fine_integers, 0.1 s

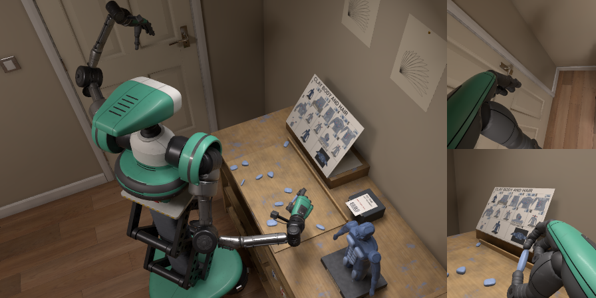R 204 -504 194, 60 48 -64, 80 -31 52, 22, tips 17 21 107, 17 72 108, 7 45 63, -10 43 56, -22 41 51. L 431 306 629, 0 0 -100, -100 0 0, 96, tips 15 12 123, 21 -106 124, 4 -106 125, -13 -107 122, -28 -104 102. Base. Camera -758 -822 1633, 56 37 -74, 47 -88 -9
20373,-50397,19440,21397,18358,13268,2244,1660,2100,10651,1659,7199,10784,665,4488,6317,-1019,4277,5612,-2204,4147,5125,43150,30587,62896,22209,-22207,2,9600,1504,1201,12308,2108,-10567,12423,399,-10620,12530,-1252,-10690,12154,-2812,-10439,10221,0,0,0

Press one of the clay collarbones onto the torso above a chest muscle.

16724,-55162,21329,23267,14565,14761,721,1659,2692,10460,1758,6494,10495,664,4506,6338,-1026,4290,5572,-2169,4148,5136,43141,30577,62882,22212,-22207,-2,9600,1504,1201,12308,2108,-10566,12423,399,-10620,12530,-1252,-10691,12154,-2812,-10438,10221,0,-9,2
